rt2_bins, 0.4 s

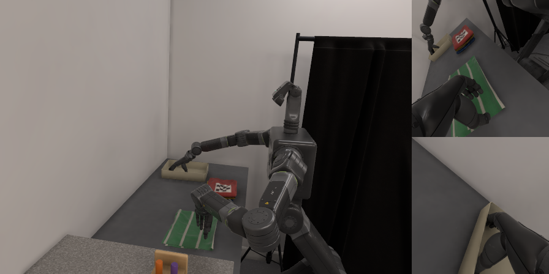R 603 -432 21, 0 0 -100, 100 0 0, 96, tips 15 -12 123, 21 107 123, 4 106 125, -13 107 122, -28 104 102. L 313 220 69, 0 11 -99, -3 99 11, 47, tips 15 -16 125, 21 -78 126, 4 -78 125, -12 -78 122, -27 -80 109. Base. Camera 178 1270 760, 15 -96 -26, -98 -17 6

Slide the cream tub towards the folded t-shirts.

0 130 133 128 128 128 128 0 128 128 128 128 126 129 128 128 128 128 128 128 128 128 128 128 128 128 128 128 128 131 128 128 128 128 128 128 128 128 128 128 128 128 128 128 128 128 128 128
